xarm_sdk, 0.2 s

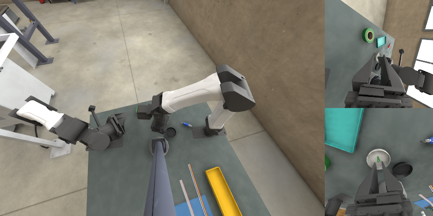R 142 -36 26, -5 -1 -100, -39 -92 3, 16. L 161 161 125, 51 -67 -53, 8 -58 81, 22. Camera -95 -7 627, 48 -5 -88, -11 -99 0
right.set_servo_cartesian([141.8, -36.4, 25.9, 178.5, 2.6, -22.8])
right.set_gripper_position(178)
left.set_servo_cartesian([160.8, 160.8, 124.8, 123.4, -14.1, 28.3])
left.set_gripper_position(253)

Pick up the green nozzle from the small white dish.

right.set_servo_cartesian([141.8, -36.5, 23.5, 178.5, 2.6, -22.9])
left.set_servo_cartesian([160.9, 160.9, 124.9, 123.4, -14.1, 28.3])
